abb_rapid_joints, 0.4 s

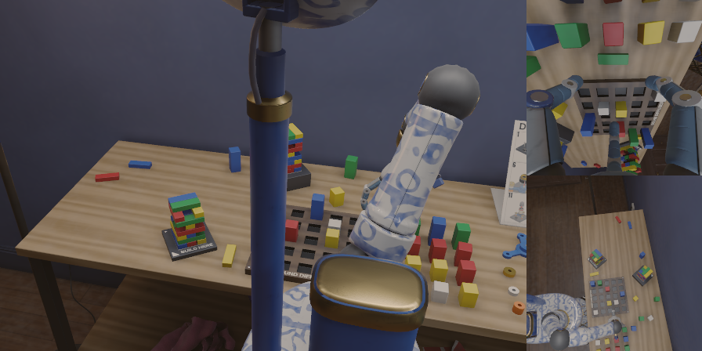R joints 41 25 36 113 -9 49 -151, 462 -46 129, -2 14 -99, -86 50 8, 99, tips 0 -58 147, 49 29 147, -50 29 146. Torso joints 524. Base. Camera -637 21 915, 82 20 -54, 23 -97 0
MoveAbsJ [40.8,25.1,35.8,112.8,-8.9,48.7,-151.0], vmax, fine, tool0;
g_MoveTo 99.5;
Set_thumb [0.0,-57.9,146.8];
Set_index [49.4,29.3,147.0];
Set_middle [-50.0,28.9,146.4];
Set_torso [524.1];
Set_base [0.0,0.0,0.0];

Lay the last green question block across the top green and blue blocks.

MoveAbsJ [48.3,39.5,40.2,112.9,-9.7,41.2,-158.0], vmax, fine, tool0;
g_MoveTo 99.9;
Set_thumb [0.0,-58.1,146.8];
Set_index [49.7,29.7,147.0];
Set_middle [-50.3,29.2,146.4];
Set_base [0.0,-0.1,0.0];
